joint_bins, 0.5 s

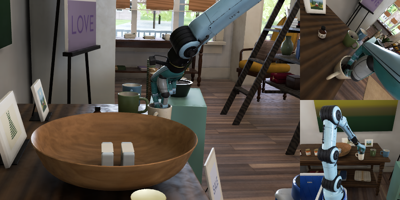R joints -68 2 6 122 128 -38 -87, 527 461 80, 0 0 -100, 96 26 0, 8, tips 18 36 147, 19 71 148, 8 54 74, -12 51 66, -26 50 60. Camera -701 664 404, 96 -13 -23, -13 -99 4

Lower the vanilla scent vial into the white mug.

128 127 126 127 132 126 123 20 127 131 128 129 124 127 128 128 131 128 127 131 128 128 129
